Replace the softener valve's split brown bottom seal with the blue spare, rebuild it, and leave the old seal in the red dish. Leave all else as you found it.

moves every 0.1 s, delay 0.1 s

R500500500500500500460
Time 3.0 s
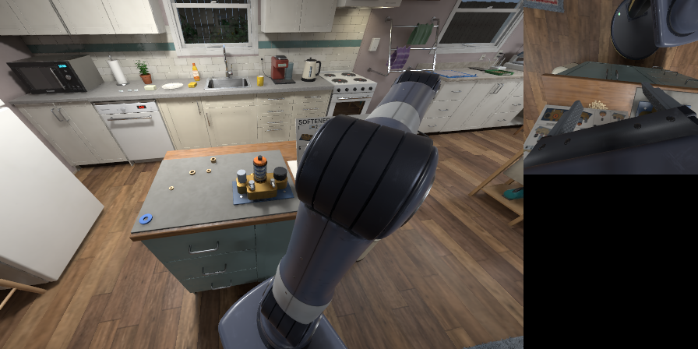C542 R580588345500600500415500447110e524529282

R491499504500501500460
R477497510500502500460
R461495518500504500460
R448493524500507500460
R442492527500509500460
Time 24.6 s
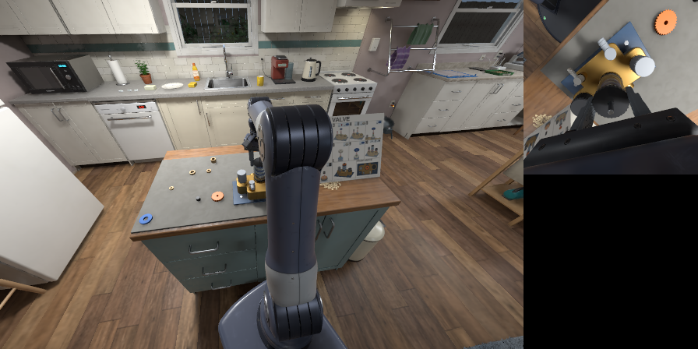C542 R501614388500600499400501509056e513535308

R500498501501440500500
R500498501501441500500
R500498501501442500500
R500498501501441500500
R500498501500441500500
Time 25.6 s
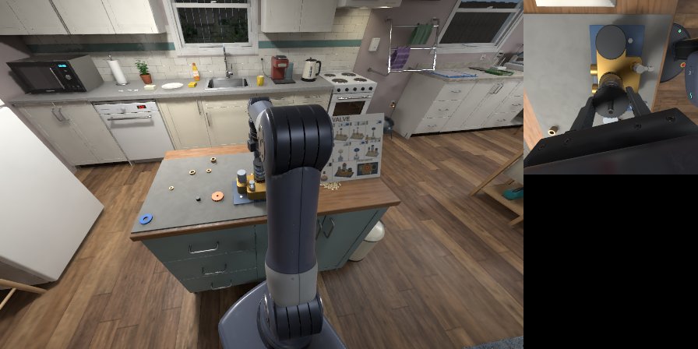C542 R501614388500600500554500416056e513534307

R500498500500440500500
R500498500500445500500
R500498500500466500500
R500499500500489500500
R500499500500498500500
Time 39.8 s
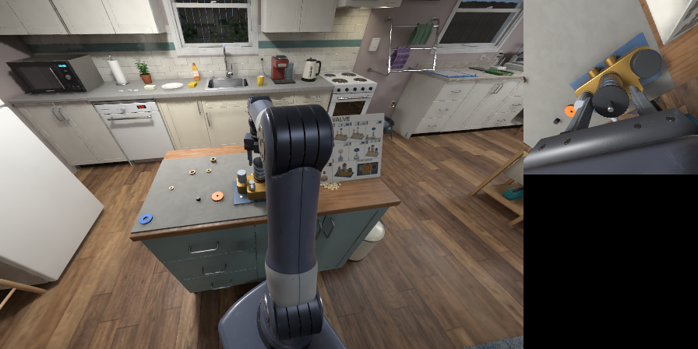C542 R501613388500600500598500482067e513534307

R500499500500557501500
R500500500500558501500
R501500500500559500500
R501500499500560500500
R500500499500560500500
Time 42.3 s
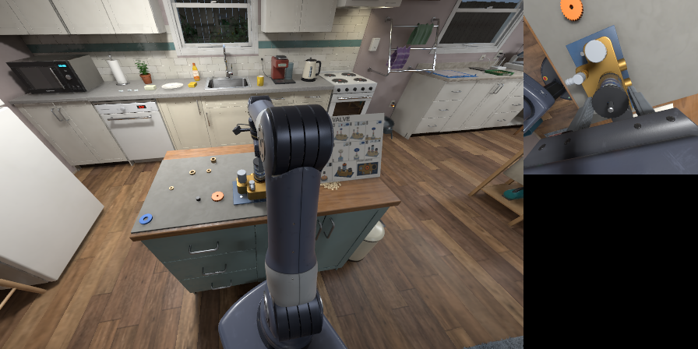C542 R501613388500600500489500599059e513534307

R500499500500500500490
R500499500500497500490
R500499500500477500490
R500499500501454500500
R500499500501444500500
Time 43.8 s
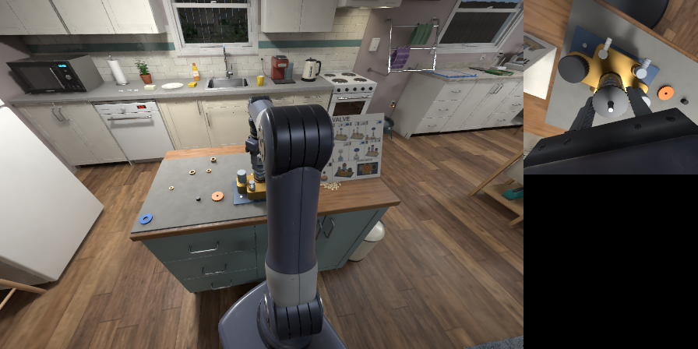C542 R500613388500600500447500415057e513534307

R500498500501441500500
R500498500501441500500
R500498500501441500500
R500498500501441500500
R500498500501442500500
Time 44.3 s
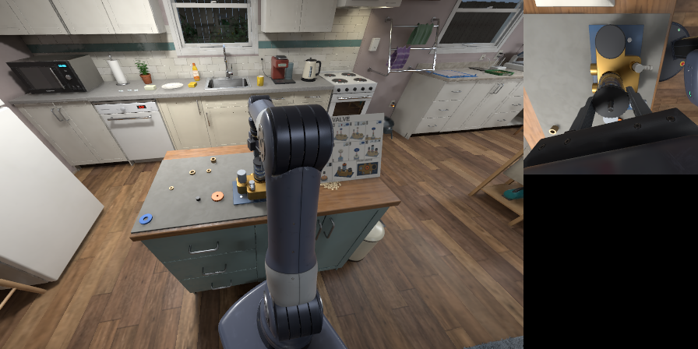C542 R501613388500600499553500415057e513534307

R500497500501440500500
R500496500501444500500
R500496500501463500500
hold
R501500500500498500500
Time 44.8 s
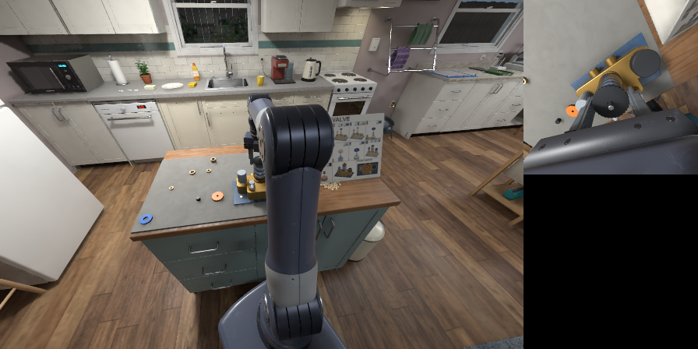C542 R500612388500600500599500487057e513534307

hold
R500499499
R500490499
R501480499
R501474499
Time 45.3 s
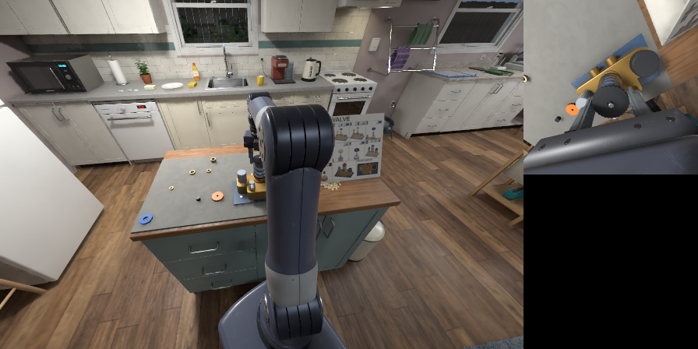C542 R500609388500600500599500487057e513534307

R500473499
R500473499
R501473499
R501469499
R500464499
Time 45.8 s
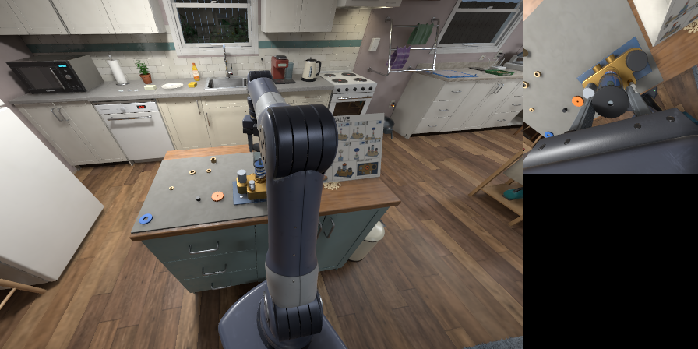C542 R501595388500600500599500487057e513534305

R494469500500504500500
R486481502500511501500
R475497504500523501500
R466510505500535500500
R463516505500543500500
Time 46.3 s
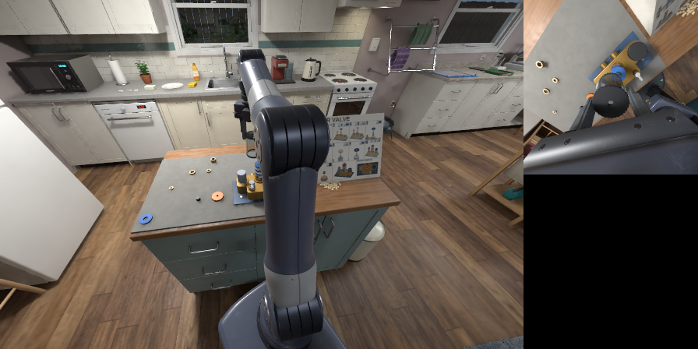C542 R492585390500600500593500462057e511534307

R465515505500546501500
R469514504500546501500
R470514504500547500500
R472513504500546500500
R473512504500546501500
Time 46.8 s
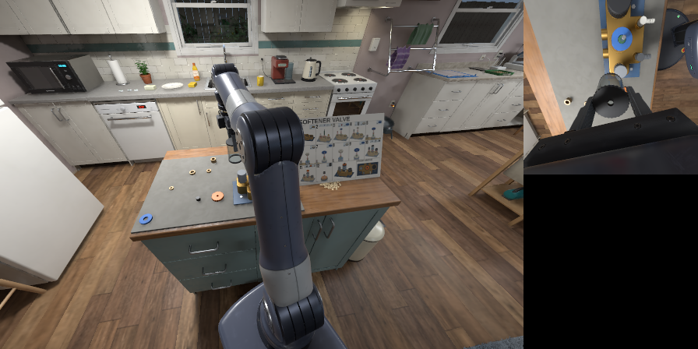C542 R474593392501600500531500405057e504538313

R473513504500546501500
R474514503500546501500
R475517503500546501500
R477521503500546500500
R479527503500546500500
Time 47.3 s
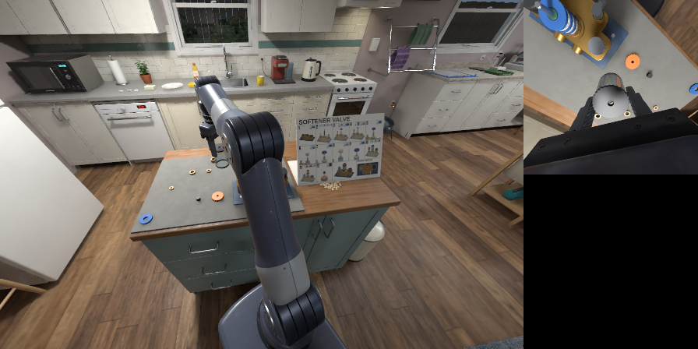C542 R459602395500600500446500416057e497542318

R482531502500546501500
R487538501500545501500
R491544501500542501500
R496540501500527500500
R500530500
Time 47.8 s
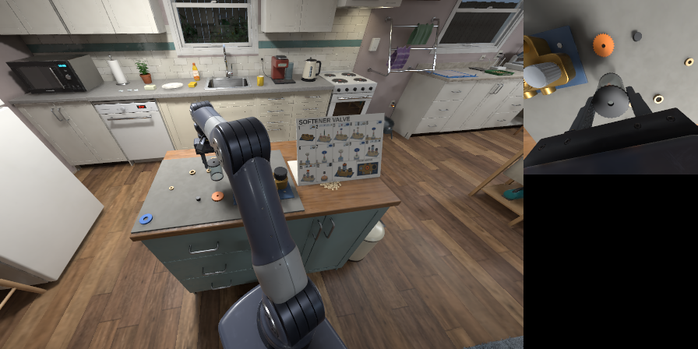C542 R451623396500600500402500481057e492547323

R501517499
R501509499
R501503499
hold
hold
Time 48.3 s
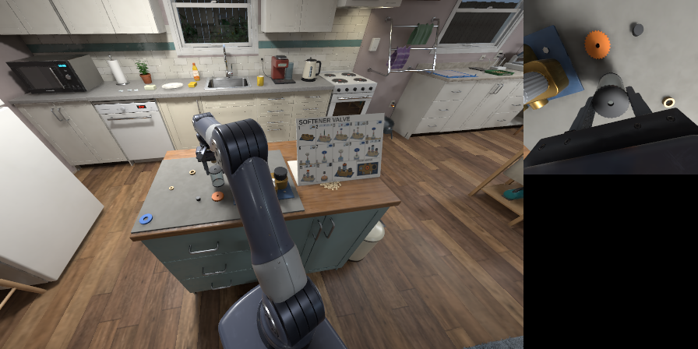C542 R451630396500600500401500484057e491549325

hold
R501500500
R501501500
R501503500
R501499499
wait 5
R501499500500500500515
hold
hold
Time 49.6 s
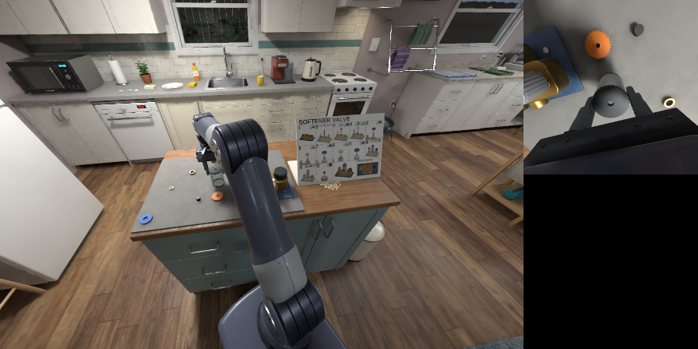C542 R451630396500600500401500484062e491549325

hold
R501493499
R501480499
R504464498500500501488
R511451497
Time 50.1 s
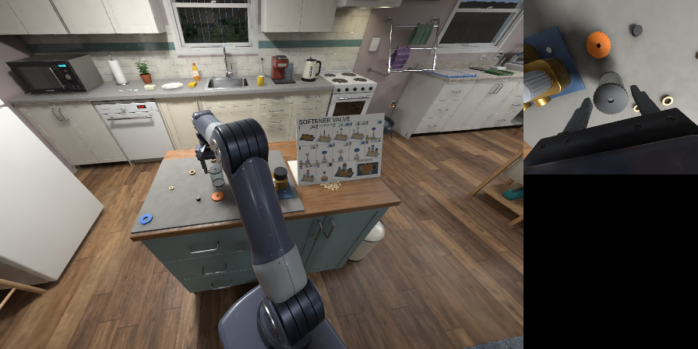C542 R452627396500600500401500484072e491548324

R523447495
R537453494
R549465492
R557481491
R561490490
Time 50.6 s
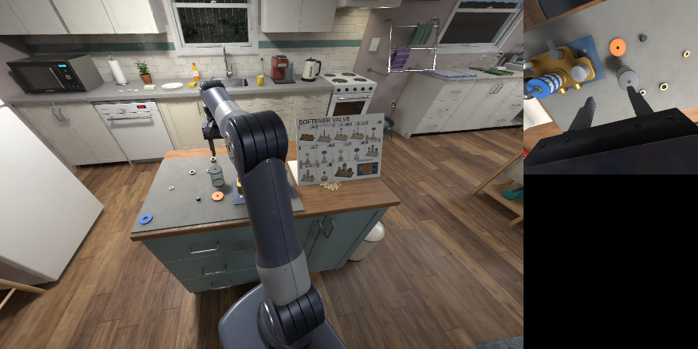C542 R466603394499600500401499484060e500540316

R560497490
R553500492
R542501493
R529500495
R517500497
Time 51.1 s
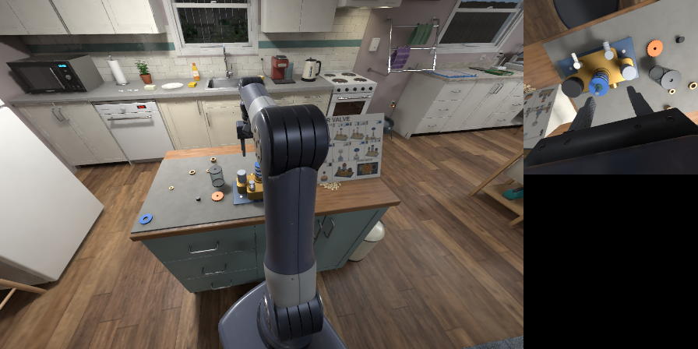C542 R496600389499600500401499484060e512534306

R509500499
hold
hold
hold
hold
R501514500
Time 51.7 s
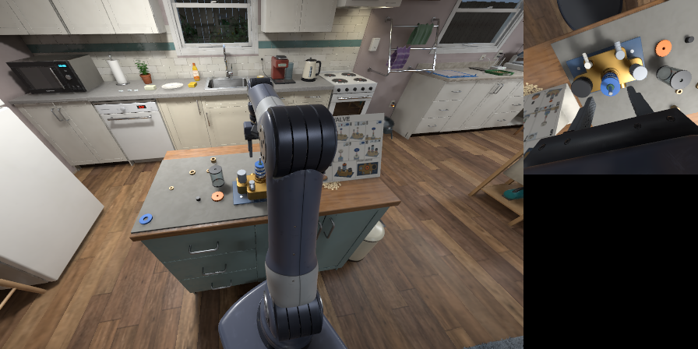C542 R500601388500600500401500484060e514534305

R501529500
R500538500
R500538500
R500531500
R501521500
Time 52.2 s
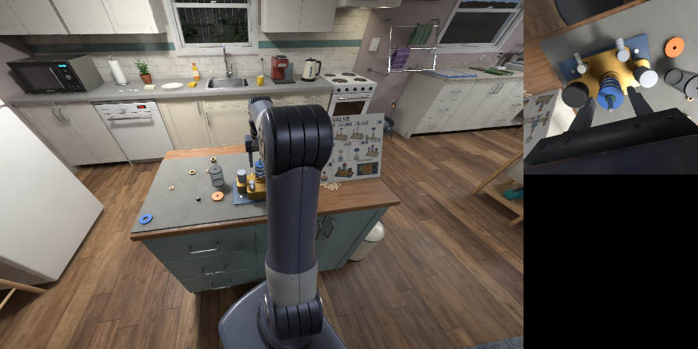C542 R500616388500600500401500484060e513535308

R501511499
R500505499
hold
hold
R501500500501500500460
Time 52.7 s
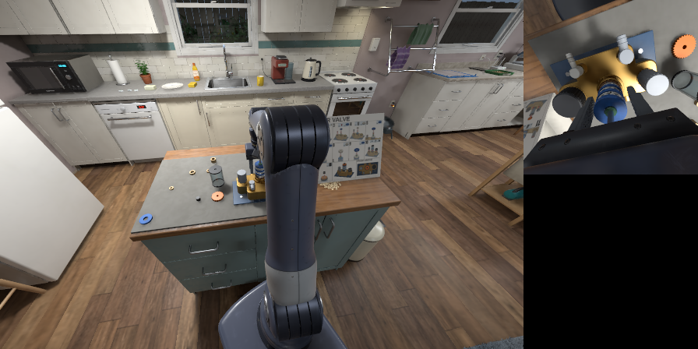C542 R500622388500600500401500484060e513535310

R501500500501500500460
R500499499500500500460
R500499499500500500460
R500499500500500500490
R501499500500500500490
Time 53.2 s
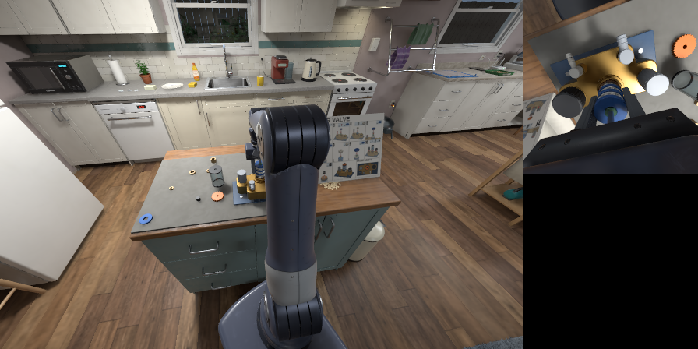C542 R501622388500600500401500484045e513535309

R501500499500500500490
R500500499
hold
hold
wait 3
R501489499
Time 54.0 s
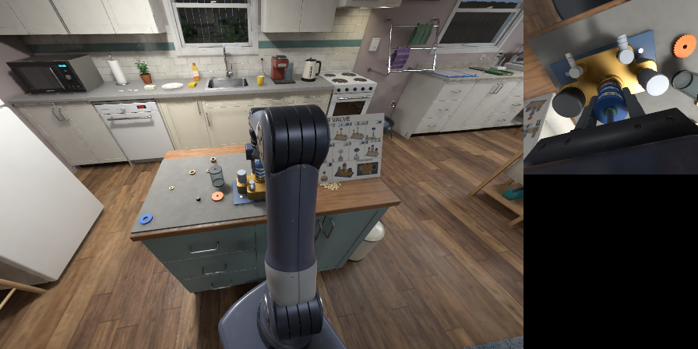C542 R500622388500600500401500484045e513535309

R501479499
R501474499
R500474499
R500473499
R500473499
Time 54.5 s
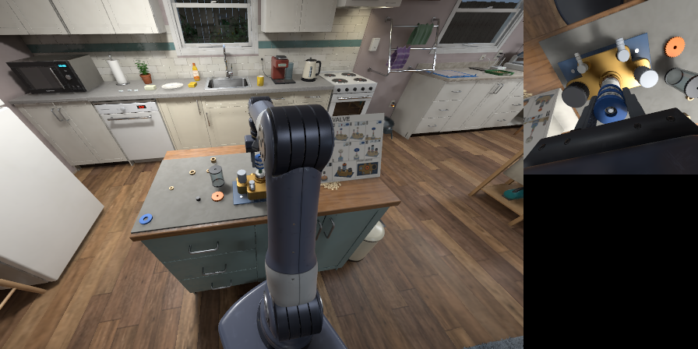C542 R501612388500600501401500484045e513534307

R499472499
R497473497
R489483490
R479498483
R468511475
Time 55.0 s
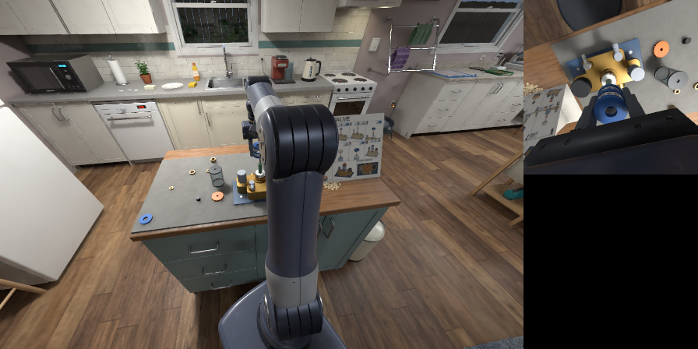C542 R498599387500600500401500484045e513533303

R460519468
R457523466
R457524466
R456525465
R457528466
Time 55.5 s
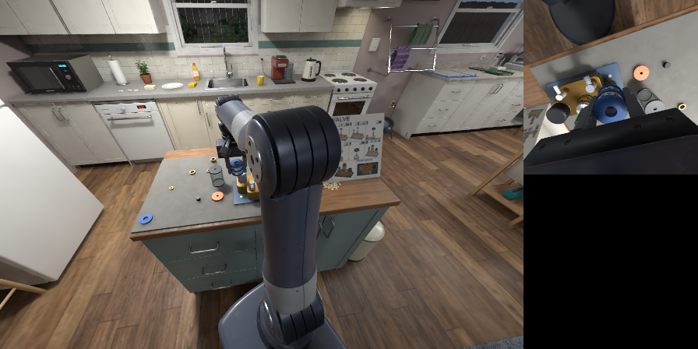C542 R477609371500600501401501484045e510531295

R463536471
R470544477
R481551485
R490553492
R496542497
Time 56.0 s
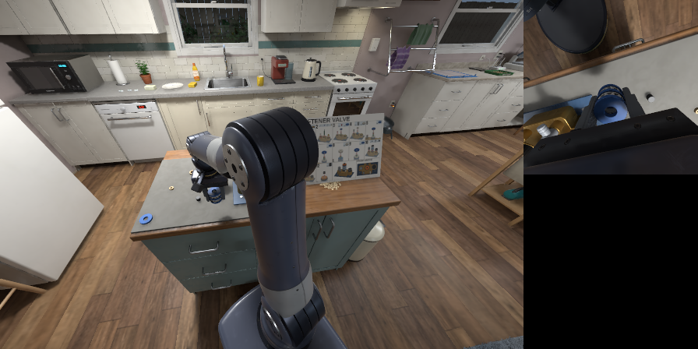C542 R459631356500600501401501484045e503532296

R499529499500501500500
R501518500
R501509500
R501503500
hold
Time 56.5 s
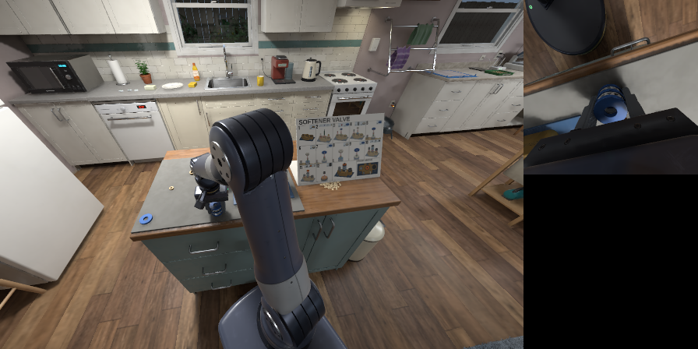C542 R458646355500600500401500485045e498535302

hold
R501499500500500500500
hold
hold
hold
R500500500500500500516
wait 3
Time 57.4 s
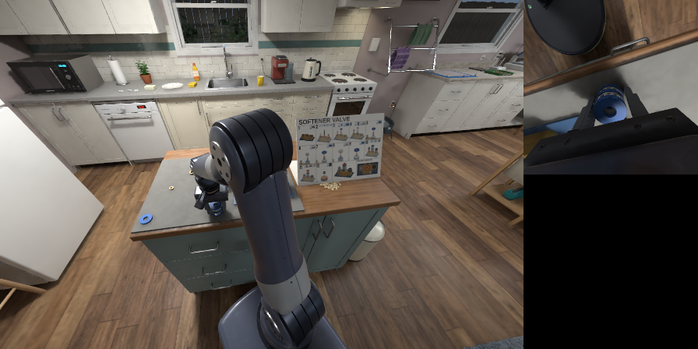C542 R457646355500600500401500485055e498535302

R501494499
R502480499
R502463500500500500496
R502447500
R504438501
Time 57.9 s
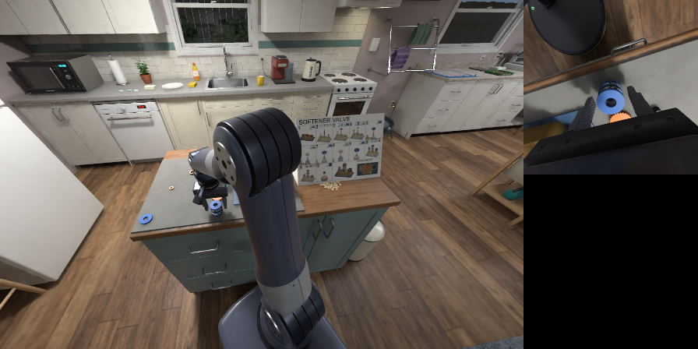C542 R458637355500600501401500485059e501533298

R509436505
R518441513
R531450523
R541464531
R548480536
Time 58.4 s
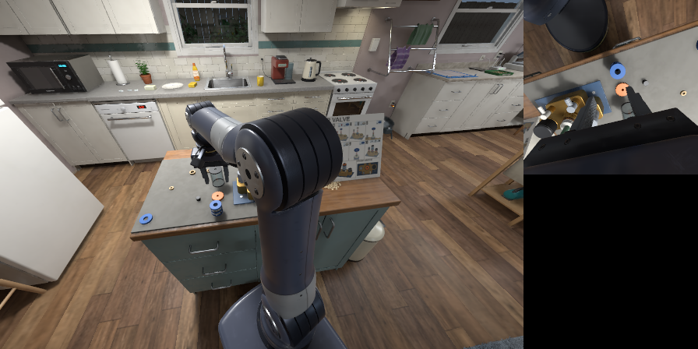C542 R466606361500600501401500485057e509530290

R552492540
R553498541
R548501537
R540501530
R529501522
